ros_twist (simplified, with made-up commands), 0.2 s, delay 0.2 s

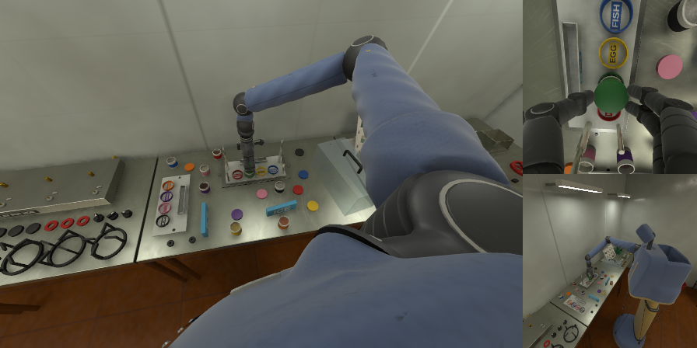R 740 -324 108, 0 0 -100, -94 35 0, 50, tips 0 -36 176, 15 36 178, -15 37 178. Base. Head -30 52. Camera 123 -46 889, 53 -31 -79, -50 -86 0

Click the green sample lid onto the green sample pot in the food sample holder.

twist: {linear: {x: 0.000, y: -0.003, z: -0.039}, angular: {x: 0.00, y: 0.00, z: 0.00}}
gripper: {position: 0.034}
thumb: {thumb_x: 0.000, thumb_y: 0.000, thumb_z: 0.000}
index: {index_x: 0.000, index_y: 0.000, index_z: 0.000}
middle: {middle_x: 0.000, middle_y: 0.000, middle_z: 0.000}
cmd_vel: {linear: {x: 0.000, y: 0.000}, angular: {z: 0.00}}
head: {pan: 0.00, tilt: 0.00}
